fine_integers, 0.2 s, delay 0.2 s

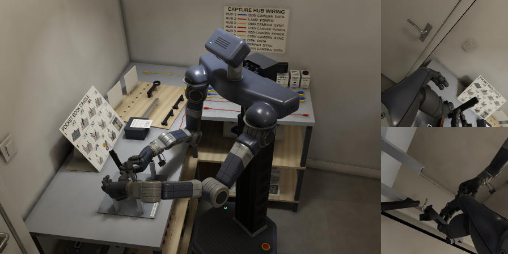R 557 -101 231, 92 -39 -3, 39 92 8, 6, tips 15 35 125, 24 57 126, 6 55 125, -10 43 56, -22 42 51. L 635 24 323, -33 -90 -29, -93 26 27, 38, tips 15 -21 124, 24 -73 126, 7 -74 125, -10 -41 66, -21 -39 60. Base. Camera 925 1011 1260, -44 -67 -60, -82 57 -5
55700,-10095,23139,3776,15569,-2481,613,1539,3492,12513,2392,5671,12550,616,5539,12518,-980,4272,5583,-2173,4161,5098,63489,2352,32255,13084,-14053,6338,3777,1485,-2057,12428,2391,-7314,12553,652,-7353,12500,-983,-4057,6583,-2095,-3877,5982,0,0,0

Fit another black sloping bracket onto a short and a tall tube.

58610,-3057,23388,1771,15764,-2233,0,1598,5041,12005,2289,5015,12316,613,4668,12081,-991,4298,5566,-2139,4161,5096,62873,1318,29754,12473,-12346,6798,3730,1497,-2126,12430,2387,-7237,12478,650,-7359,12496,-987,-4063,6578,-2071,-3866,5986,10,1,4
